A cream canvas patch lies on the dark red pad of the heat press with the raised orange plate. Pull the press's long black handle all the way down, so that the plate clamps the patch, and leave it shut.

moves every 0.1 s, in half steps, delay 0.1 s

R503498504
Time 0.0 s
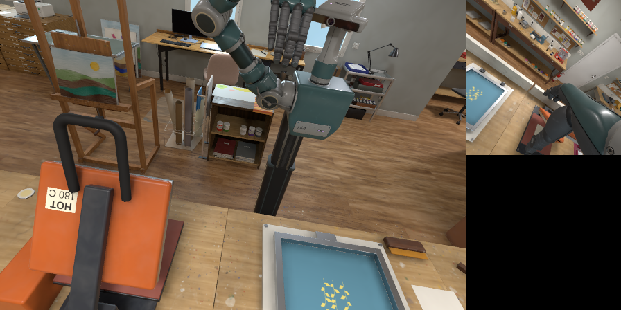C538 R531531379501600500491500400096t515488623i521606624m504606625r487607622l472604602e488530453

R489500499t500506501i500494501m500494500r500494500l500496502
R469502495497500501500t500511501i500489501m500488500r500488500l500491504
R441506488493500501500t500511501i500488501m500488500r500488500
R417506482493500501500t500512500i500488500m500488500r500488500
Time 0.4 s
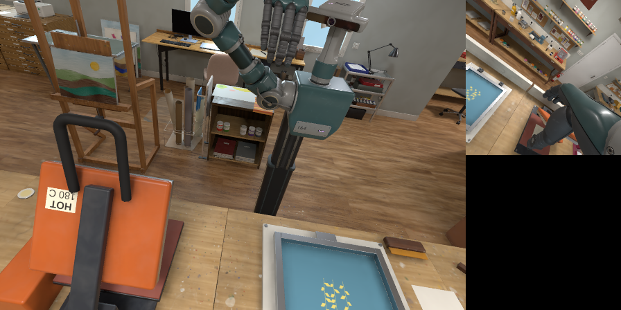C538 R524532377501600498491498400083t515498624i521595626m504596625r488596622l472597606e485533454

R403508479492500503500t500512500i500489500m500488500r500488500l501495503
R399510477490500502500t500512500i500489500m500488500r500488500l501491503
R402512477490500502500t500513500i500489500m500488500r500488500l501487503e464546504
R402512477492502503500t500505500i500498500m500499500r500495500l500490501e469544500
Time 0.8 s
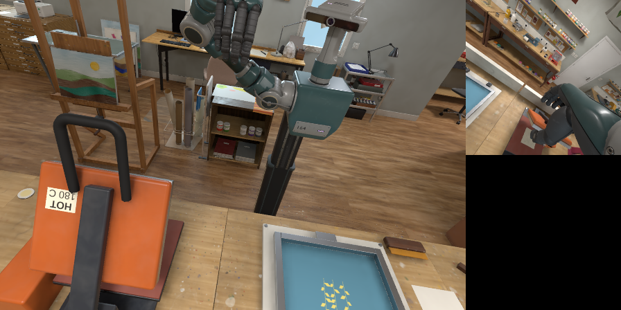C538 R504534373500600492491493401059t515510624i521583626m504584625r488584622l473590609e479539456

R402514477492502503500t501517498i500492499m500497499r500496500l500492500
R402516477490500502500t500501500i500497500m500496500r500497500l500498500
R403520475490500502500t500501500i500497500m500498500l500497500
R403524475490500502500t501512498i500491499m500494499
